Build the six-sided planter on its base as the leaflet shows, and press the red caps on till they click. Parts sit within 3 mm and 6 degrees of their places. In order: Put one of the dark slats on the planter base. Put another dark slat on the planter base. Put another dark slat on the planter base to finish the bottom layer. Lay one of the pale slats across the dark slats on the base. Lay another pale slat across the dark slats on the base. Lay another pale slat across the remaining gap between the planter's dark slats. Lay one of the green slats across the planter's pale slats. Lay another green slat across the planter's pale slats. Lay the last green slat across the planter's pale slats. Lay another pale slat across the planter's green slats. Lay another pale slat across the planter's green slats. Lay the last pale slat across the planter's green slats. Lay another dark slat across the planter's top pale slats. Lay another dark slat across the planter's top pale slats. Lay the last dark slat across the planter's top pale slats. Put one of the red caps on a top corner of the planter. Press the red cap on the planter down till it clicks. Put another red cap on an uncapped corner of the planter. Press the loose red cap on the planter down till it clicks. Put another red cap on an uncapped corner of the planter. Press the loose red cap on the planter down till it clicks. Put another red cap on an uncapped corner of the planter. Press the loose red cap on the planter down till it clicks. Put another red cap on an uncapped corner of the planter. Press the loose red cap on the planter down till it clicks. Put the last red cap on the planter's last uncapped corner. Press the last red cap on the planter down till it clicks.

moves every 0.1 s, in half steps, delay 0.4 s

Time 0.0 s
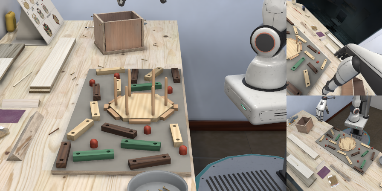C524 R493603708500600500402500480136t521485675i530648677m506649678r482650673l460647646e614542669

hold
B500503500
B500512500
B501523500
B501535500
R500498496 B501544500
B502553500
B502559500
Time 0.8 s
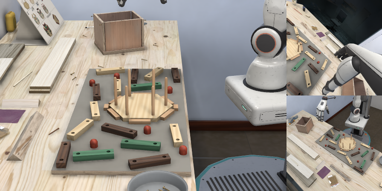C524 R494603704500600500402500480136t521485675i530648677m506649678r482650673l460647646e615542664

B502562500
B502564500
B502563500
B501561500
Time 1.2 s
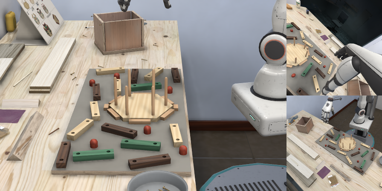C524 R498602681500600500402500480136t521485675i530648677m506649678r482650673l460647646e619542642

B501555500
B501551500
B501542500
B501531500
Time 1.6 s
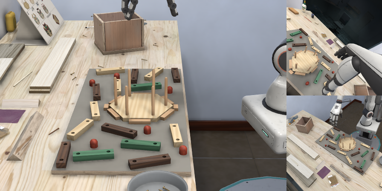C524 R502602653500600500402500480136t521485675i530648677m506649678r482650673l460647646e623542615

B501520500
B501508500
hold
hold
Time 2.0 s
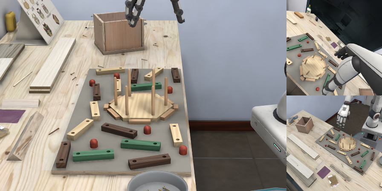C524 R505602635500600500402500480136t521484675i530648677m506649678r482650673l460647646e627542596

hold
hold
R500504500
R500516500e500516500
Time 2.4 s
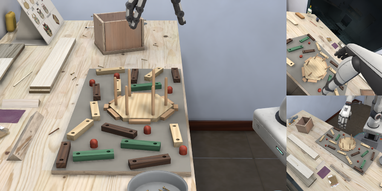C524 R505603633500600500402500480136t521484675i530648677m506649678r482650673l460647646e627542594

R502530500e500534500
R502538500e500544500
R500534500e500540500
R500524500e500526500
hold
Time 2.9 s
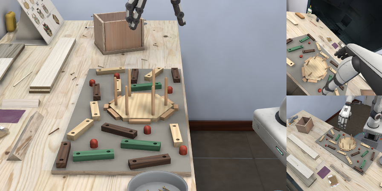C524 R505605633500600500402500480136t521484675i530648677m506649678r482650673l460647646e627545594

hold
hold
hold
hold
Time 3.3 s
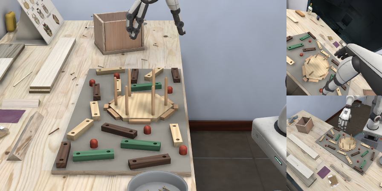C524 R505612633500600500402500480136t521484675i530648677m506649678r482650673l460647646e627551594

R502492502t500504501i500496501m500496500r500496500l500497502
R503486508t500510501i500490501m500490500r500490500l500493504
R509492523t500511501i500488501m500488500r500488500l500492504
R514502537500502500500t500512500i500489500m500488500r500488500l501492504
R517508547t500512500i500489500m500488500r500488500l501493503
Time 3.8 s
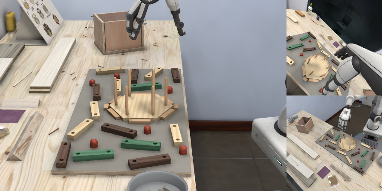C524 R505612633500600500402500480136t521485675i530648677m506649678r482650673l460647646e627551594

R519512553500502500500t500512500i500490500m500488500r500488500l500493503
R518516557t500513500i500489500m500488500r500488500l500492503
R518520557502502500500t500512500i500489500m500488500r500488500l500493503
R518522557502504498500t500510500i500490500m500488500r500488500l500490501
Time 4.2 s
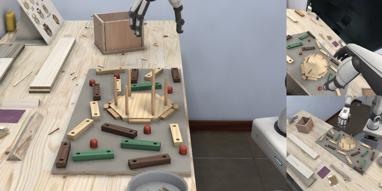C524 R508611639500600500402500481112t522500677i530633678m506634678r482634673l461637651e625551595

R520524555t500509500i500489500m500488500r500488500l500487501
R520526555500502500500t500509500i500488500m500488500r500488500l500490499
R518528555500502500500t500509500i500488500m500488500r500488500l500490500
R517530553502504500500t500509500i500488500m500489500r500494500l500489500
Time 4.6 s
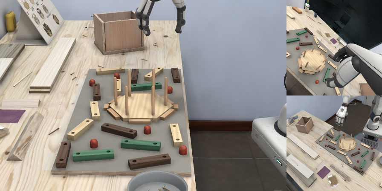C524 R511615652499600500402499482081t522516677i530618678m506618678r482618673l461627655e622551597

R517532551t500509500i500494500m500495500r500495500l500488500
R519534549t500501500r500496500
R517538549500502498500t500510498i500493498m500496499r500497500l500496500
R517540547502504498500t500503500i500499500m500499500
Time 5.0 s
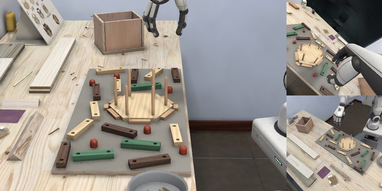C524 R515621665500600500401499484054t522527677i530603678m506602678r482602673l461611655e618551601

R515542545502504500500t500505499i500497499m500499499
R515544541t501511498i500495499m500497499
R514546539t500499500i500502500m500501500
R512550535502502500500
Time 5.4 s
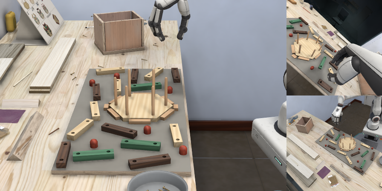C524 R519629676500600500401500486038t522536676i530595677m506596678r482598673l461601655e615552606

R512554531t499493502m500502501
R510554525502502500500
R509554523
R507550516500502500500
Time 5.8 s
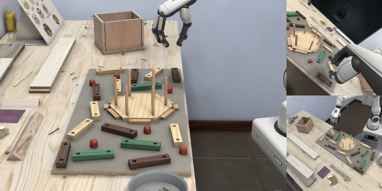C524 R522639685500600500401500487033t522540675i530594677m506596677r482598673l461601655e611553613

R505546510
R504540504
R502532502
R500524500
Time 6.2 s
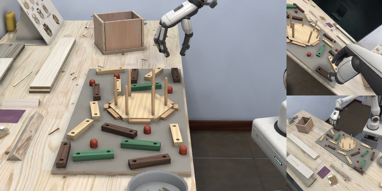C524 R524651691500600500401500488040t521535677i530597678m506597678r482598673l461601655e609554618

R500518500
R500512498
R502510498502500500500
R502506498
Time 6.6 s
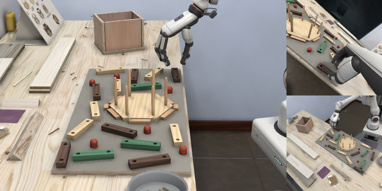C524 R524660693500600500401500489040t521536677i530597678m506597678r482598673l461601655e607555621

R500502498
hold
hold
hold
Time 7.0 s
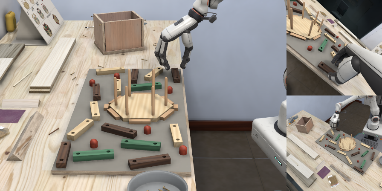C524 R524663693500600500401500489040t521536677i530597678m506597678r482598673l461601655e607556622

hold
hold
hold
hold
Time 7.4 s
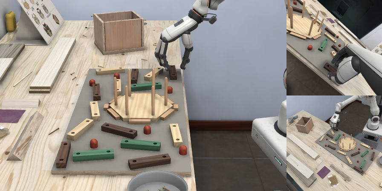C524 R524663693500600500401500489040t521536677i530597678m506597678r482598673l461601655e607556622

R500484502
R497472510500502500500
R490478525
R486496535500502500500
R490512527
R497522514500502502500
R500520504
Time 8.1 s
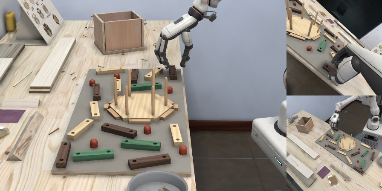C524 R524659694500600501401500490040t521536677i530597678m506597678r482598673l461601655e606556623

R500512500
R500506498502500500500
hold
R500500498
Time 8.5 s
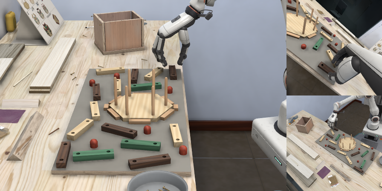C524 R522663700499600500400499491040t521536677i530597678m506597678r482598673l461601655e604558627

hold
hold
hold
R500518498t500507500i500496500m500495500r500494500l500494500
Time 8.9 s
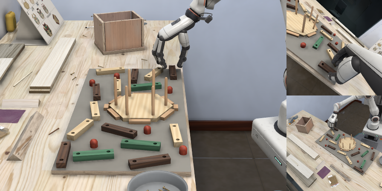C524 R521664700499600500400499491040t521536677i530597678m506597678r482598673l461601655e604558627

R500534498i500490500m500489500r500489500l500489500
R502532498t500506500i500490500m500495500r500495500l500495500
R502518500t500500499i500496500m500495500r500495500l500495500
R500510498t500502499i500501500m499500500r500495500l500495500
R502508498500500498500t501508498i500498499m500499500
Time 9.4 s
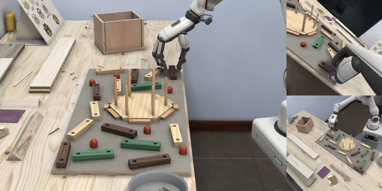C524 R521668700499600500400499491030t521541677i530593678m506591678r482592673l460595655e603559629

Rt501515496i500494498m500499499
R502508500t501517496i500492498m500497500
Rt501515496m500497499r500499500
R502506498r500497499
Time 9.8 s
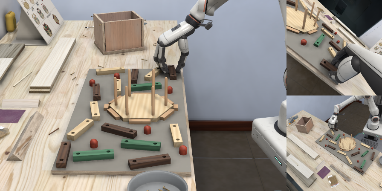C524 R521670700498600501400498491023t522543676i530589678m506587677r482585673l460588655e603559629

R502490498i499491497m500496499
R500472496500498496500t500514496r500497499
R491462481500484498500
R482460467500472500500t500509498i500494498m500498499r500498499
R477464456500466500500t500510497
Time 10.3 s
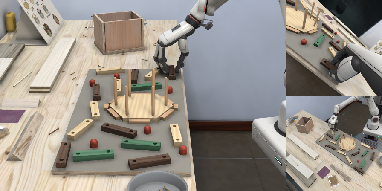C524 R521670700498600501400498491021t522545676i530589678m506587677r482585673l460587655e603559629

R475466452498464498500t500512497i500493498m500497499
R475470450498464498500t500514496i500492498
R475472452498464500500t500515496m500496499
R475472450498462500500i499490498l500499500
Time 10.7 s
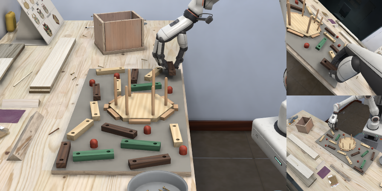C524 R519662695499600501403499477021t522545676i530588677m506587677r482584672l460587655e602558627

R475472452498462500500m500495498
R475474454498464500500
R477474454498464500500t499514496i500491497
R477474452498464500500t499512497m501496499r500499500
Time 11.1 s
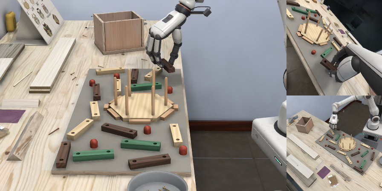C524 R514656684499600501413500451021t522545676i530589678m505587678r482584672l460587655e599559627

R477476454498464498500i500493498
R475476452498462498500t500511497
R475476452498464500500m500497499
R475474452498464500500i500494498
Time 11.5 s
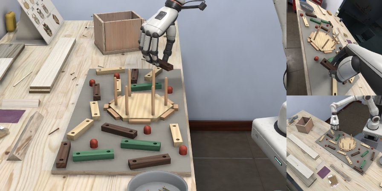C524 R508650673499600501432500426021t521545676i530588678m505586677r482584672l460586655e595560627

R477476452498464498500t499510497
R475476450498464498500
R475478448498464500500
R473478446498464500500t500511497
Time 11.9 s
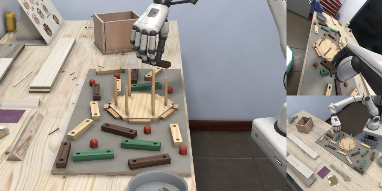C524 R503645664499600501452500412021t521545676i530588678m506586678r482584673l460586655e589563627

R471478446498466498500t500512497
R473480448500468498500i500493498m500496498
R477486454500474500500
R482492463498482500500
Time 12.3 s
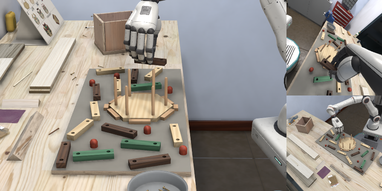C524 R497640653499600500479500402021t521544676i530588678m506586678r482584673l460586655e582566626

R490502475498490500500
R495506484498494500500
R500508494
R502508500t499508498i499495499m500497499
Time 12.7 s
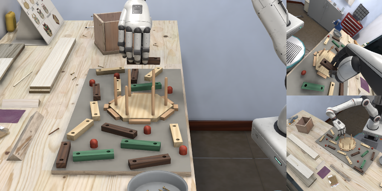C524 R492637643499600500501500400021t521544676i530588678m506586677r482584673l460586655e575569624

R502504500
R502502500
hold
hold
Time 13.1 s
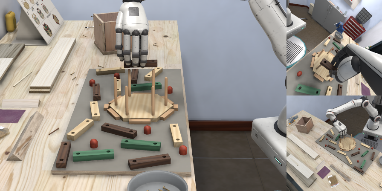C524 R490639640500600500505500400021t521544676i530588678m506586677r482584673l460586655e574569624

hold
hold
R502498498t499507499
hold
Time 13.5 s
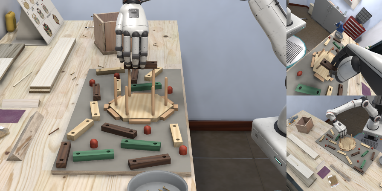C524 R490639640500600499505499400021t521544676i529588678m505586678r482584673l460586655e574570624

Ri500496498m500498499
Ri500497499
Rt500506498r501500500
hold
R504498498
Rt500507498
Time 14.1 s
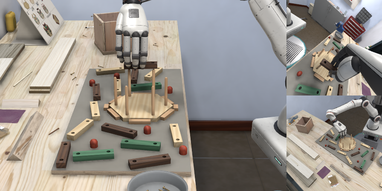C524 R490639640500600499505499400022t521543677i529587678m505586677r482584672l460586655e574570624

R504498494t500508498i500496499
R507502490500500502500t500509498
R505504490i500495498m501497499l501499500
R502506496
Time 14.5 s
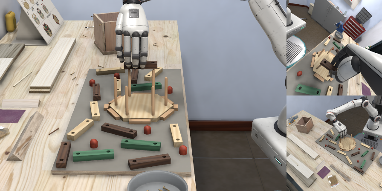C524 R491640640500600499505499400022t521543676i529588678m505586677r483584673l460586655e574569624

R502510500
R502514500t500510498
R502520498i500494499m500497499
R502526498
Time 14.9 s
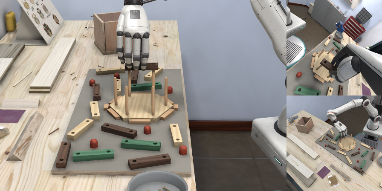C524 R491641638499600499505499400021t521544676i530587677m506586677r483584673l461585655e575568623

R502536498i500495499
R504544498
R504552498
R502556498
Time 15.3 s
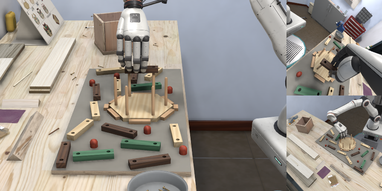C524 R491645639499600499505499400021t521544677i530587678m506586677r483584673l461585655e575569623

R502558498
R502556498
R502538500t500509498
R502520498t500508498
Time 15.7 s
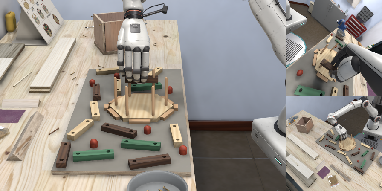C524 R491655639499600499505499400021t521544677i530587678m506586677r483584673l461585655e573570624

R502508498
Rt500506499i500497499m500498499
hold
R502504500t501509498i499496499
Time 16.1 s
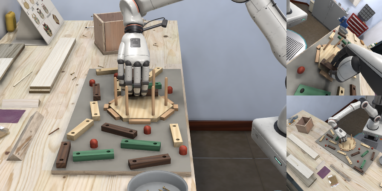C524 R491666639499600499505499400021t521544677i530587678m506586677r483584673l461585655e572572625

Rt501510498
hold
Rt500507498i500497499
R502500498t500502500i500499500m500499500
Rt500499500i500501500m500501500r500501500l500501500
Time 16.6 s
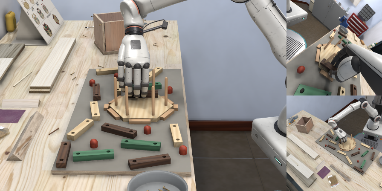C524 R491666639499600499505499400022t521543677i529587678m506586677r483584673l461585655e572572625

Rt500499500r500502500l500502500
R502498500t500498500i500502500m500502500r500503500l500503500
R502494500t500498500i500503500m500503500r500503500l500503500
R502486500t500495500i500506500m500507500r500507500l500507500
R502470500t500494499i500507500m500508500r500511500l500511500
R502450500t500496499l500511500
R502426498m500503501
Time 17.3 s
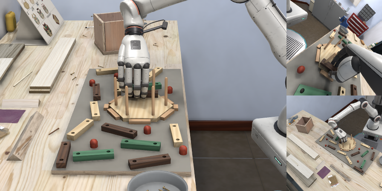C524 R491666639499600499505499400027t521540677i529590678m506588677r483587673l461588655e572572625

R500406498m500502501
R488400493t500501500
R473410486500504498500
R444446470500508498500
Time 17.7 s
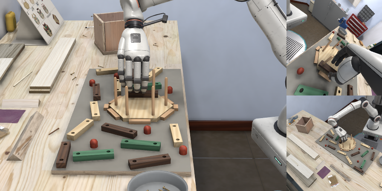C524 R491653638498600499505499400040t521535676i529597678m506596678r483598673l461601655e574570624

R419480455500512498500
R409504444500514498500
R410512436500514502500
R419520427500516504500
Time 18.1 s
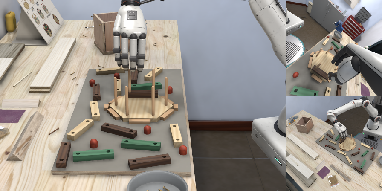C524 R484638635498600499502499400039t521536676i529597678m506597678r483598673l461601655e572571623

R431526419500518504500
R447530412500520504500
R462536405500522504500
R486542403500522504500
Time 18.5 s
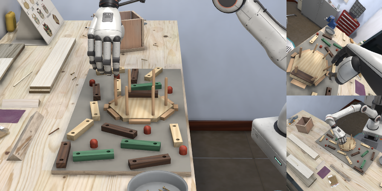C524 R464641619501600500489500401039t521536676i529597678m506597678r483598673l461601655e560580620

R510544402500522506500
R534544406500520506500
R549542417500518504500
R559540430500514504500
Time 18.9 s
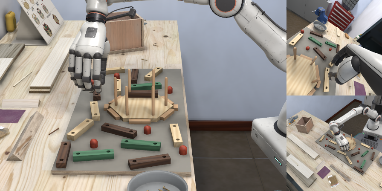C524 R457649602502600500475501403039t521536676i529597678m506597678r483598673l461601655e560578612

R558534446500510502500
R544528463498506502500
R532524476
R517518491
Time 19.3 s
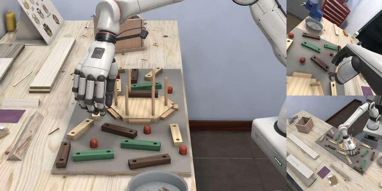C524 R466658584500600501463501407039t521536676i529597678m506597678r483598673l461601655e573566604

R508512499
R502506500
R502502500500502500500
hold
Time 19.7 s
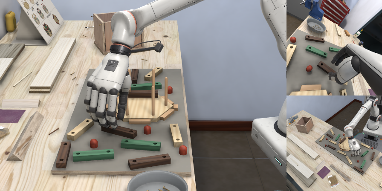C524 R473664578499600500460500408039t521536676i529597678m506597678r483598673l461601655e578563602

R502498500500500500500
hold
hold
hold
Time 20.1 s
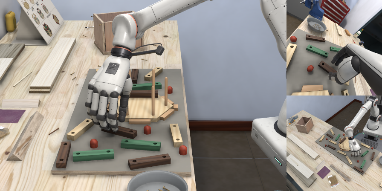C524 R473665578500600500459500409039t521536676i529597678m506597678r483598673l461601655e578563601

hold
R502498502
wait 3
R502516502t500505500i501495500m500494500r499495500l500495500
R502532502t500510500i501490500m500489500r499489500l500489500
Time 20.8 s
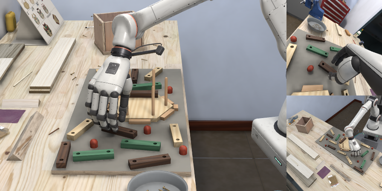C524 R473665578500600500460500409039t521536676i529597678m506597678r483598673l461601655e578563602

R502530502t501502500i500499500m500499500r500494500l500494500
R500518500t501508499i499496499m500498499r500495500l500494500
Rt501514496i499493498m500497498
R502502502t501517496i500490498m500494499l500498500
Rm500496499r500497500l500498500
